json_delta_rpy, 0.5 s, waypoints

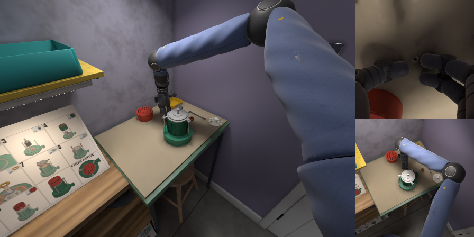R 850 -36 24, 0 -1 -100, -96 -27 0, 14, tips 0 -19 158, 15 17 160, -15 18 160. Base. Head -8 36. Camera 143 -16 536, 79 -12 -60, -15 -99 0

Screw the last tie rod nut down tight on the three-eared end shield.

{"arm": {"position": {"x": 1.5, "y": 0.1, "z": -12.6}, "rotation": {"roll": 0.1, "pitch": -0.3, "yaw": -12.3}, "thumb": {"thumb_x": 0.0, "thumb_y": 0.1, "thumb_z": 0.0}, "index": {"index_x": 0.0, "index_y": -0.1, "index_z": -0.2}, "middle": {"middle_x": 0.0, "middle_y": -0.3, "middle_z": -0.1}}, "base": {"forward": 0.0, "left": -0.1, "turn_left": 0.0}, "head": {"pan": 0.1, "tilt": 0.0}}
